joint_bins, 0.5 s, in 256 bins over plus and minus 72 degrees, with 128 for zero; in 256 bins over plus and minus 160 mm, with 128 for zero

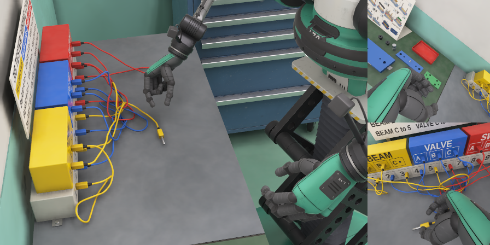R joints -43 76 16 132 30 -41 114, 400 -273 106, 25 60 -76, 74 -63 -25, 16, tips 15 25 124, 15 68 125, 7 44 75, -10 40 66, -21 39 59. L joints 53 112 -52 127 118 -35 63, 422 304 318, 14 -81 -57, -81 -42 40, 25, tips 15 -26 124, 21 -67 126, 4 -67 125, -12 -68 122, -27 -69 109. Torso joints 273. Base. Camera 805 795 939, -32 -71 -62, -90 43 -3

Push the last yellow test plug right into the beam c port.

143 142 99 111 117 164 114 42 128 128 128 128 128 128 128 128 128 128 128 128 128 128 128 128 128 128 128 128 128 128 68 128 128 128 128 128 128 128 128 128 128 128 128 128 128 128 128 128 128 128
